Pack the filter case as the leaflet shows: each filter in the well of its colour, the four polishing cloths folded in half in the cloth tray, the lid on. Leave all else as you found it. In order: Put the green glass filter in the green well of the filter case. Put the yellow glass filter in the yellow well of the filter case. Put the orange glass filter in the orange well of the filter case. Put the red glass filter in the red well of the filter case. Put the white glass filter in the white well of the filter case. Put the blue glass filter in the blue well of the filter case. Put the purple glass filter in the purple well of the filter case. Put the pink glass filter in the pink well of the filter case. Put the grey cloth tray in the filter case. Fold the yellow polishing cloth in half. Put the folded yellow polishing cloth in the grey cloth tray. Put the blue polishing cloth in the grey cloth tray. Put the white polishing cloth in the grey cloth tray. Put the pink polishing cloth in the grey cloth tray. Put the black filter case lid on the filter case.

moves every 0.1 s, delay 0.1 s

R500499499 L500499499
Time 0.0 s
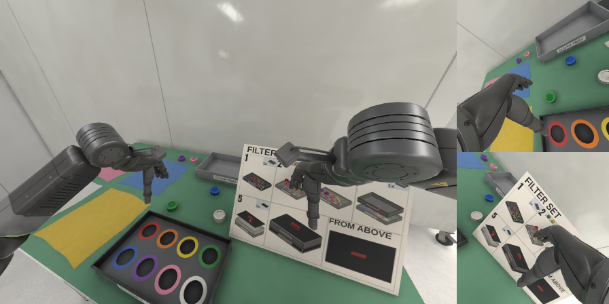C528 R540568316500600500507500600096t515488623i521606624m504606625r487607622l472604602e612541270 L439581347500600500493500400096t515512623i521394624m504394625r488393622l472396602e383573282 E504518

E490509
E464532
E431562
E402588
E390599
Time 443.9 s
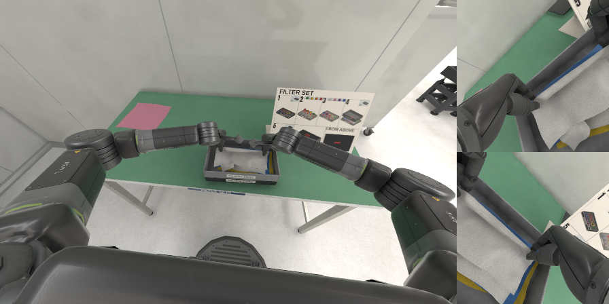C553 R538640358500600500495500600000t515542626i516556627m506545563r490543556l478542551e602587285 L488638363500600500483500402000t515460625i517446626m506455563r490457556l478458551e410579312 E506552

R499483492 L499483492e496491501
R499481492 L499481492e495490501
R500481492 L499482492e495491501
R500481492 L499481492e496492501
R500480492 L499480491e496491501
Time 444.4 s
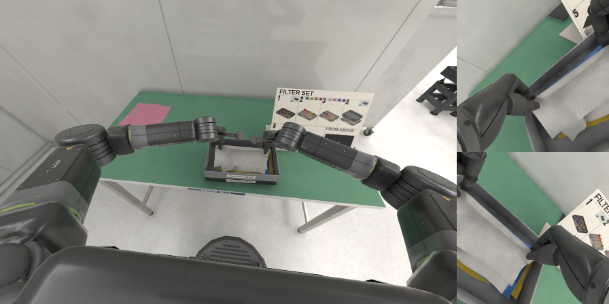C553 R538632355500600500495500600000t515542626i516556627m506545563r490543556l478542551e605584285 L488630359500600500482500402000t515460625i517446626m506455563r490457556l478458551e407576312 E506552

R499479492 L499479491
R499479492 L499480491
R499479492 L499480491
R500480492 L499479491
R500479493 L499479493
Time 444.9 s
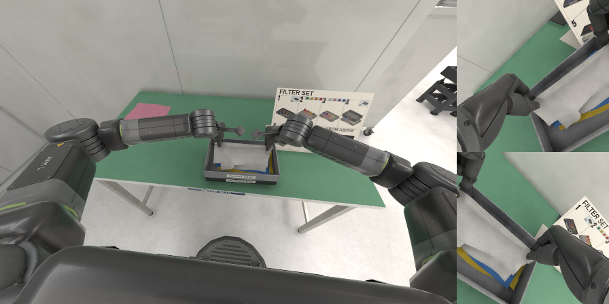C553 R537622351500600500495500600000t515542626i516556627m506545563r490543556l478542551e607580285 L488621355500600500483500402000t515460625i517446626m506455563r490457556l478458551e406572313 E506552

R499478496 L500479495
R500479501e499488506 L500479499
R500480506 L500479504
R501483511 L500483509
R500485514 L501485513
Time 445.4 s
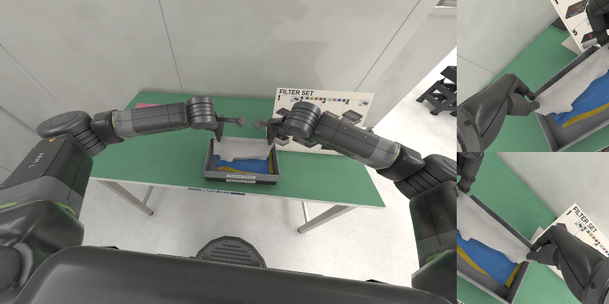C553 R537612352500600500495500600000t515542626i516556627m506545563r490543556l478542551e607575287 L488611355500600500483500402000t515460625i517446626m506455563r490457556l478458551e405567314 E506552

R501489516 L501489516e502492503
R501492517 L501492517e503493503
R501496517 L501496517501500500500e505496503
R501497517 L501499517
R501499517 L500501518
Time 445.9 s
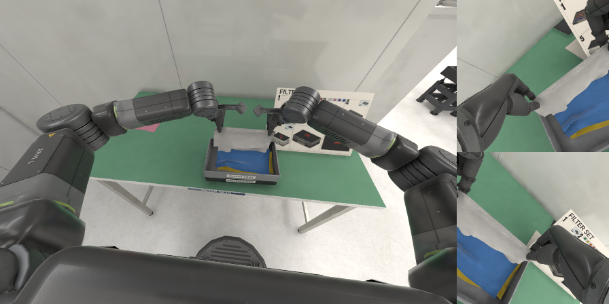C553 R538609360500600500495500600000t515542626i516556627m506545563r490543556l478542551e604573290 L488607364500600500482500402000t515460625i517446626m506455563r490457556l478458551e408564315 E506552

R501500517 L500501518
R501502514 L501502515
R501503511 L501504511
R500505506 L500506507
R500507503 L500507503
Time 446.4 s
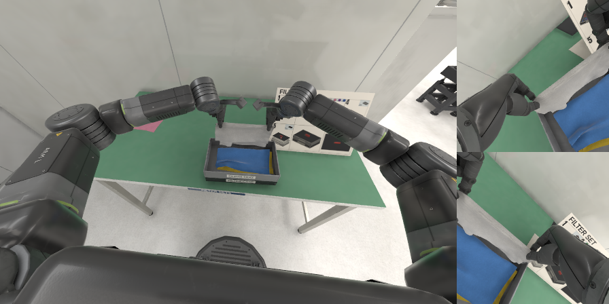C553 R538610368500600500495500600000t515542626i516556627m506545563r490543556l478542551e601573293 L489609371500600500482500402000t515460625i517446626m506455563r490457556l478458551e411564316 E506552

R500507501 L500507501
R500506500 L500506501
hold
hold
hold
